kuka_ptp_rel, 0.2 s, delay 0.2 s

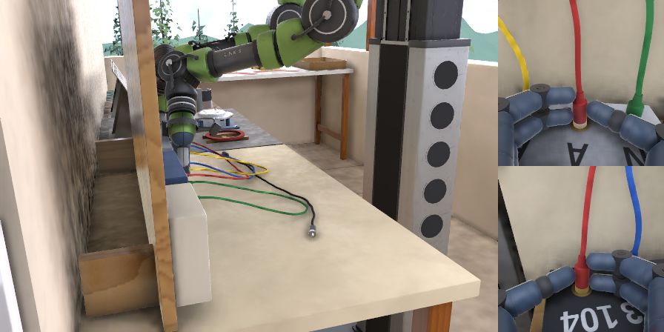R joints 9 2 79 -31 -72 -95, 480 -315 63, 6 16 -99, -9 98 15, 11, tips 0 -14 128, 12 14 130, -12 14 130. L joints -32 13 65 -33 -93 -58, 477 35 64, 6 -8 -99, 9 99 -8, 10, tips 0 13 127, 12 -14 130, -12 -14 130. Torso joints 837. Base. Camera 590 1027 395, -25 -92 -30, -96 27 -3

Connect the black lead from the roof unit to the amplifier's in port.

R: PTP_REL {A1 0.06, A2 -0.07, A3 0.17, A4 0.02, A5 -0.03, A6 -0.09}
R: GRIP(19.4)
L: PTP_REL {A1 -0.05, A2 -0.14, A3 0.31, A4 0.00, A5 -0.15, A6 -0.04}
L: GRIP(19.1)
SET_base({forward -0.3, left 0.0, turn_left -0.01})
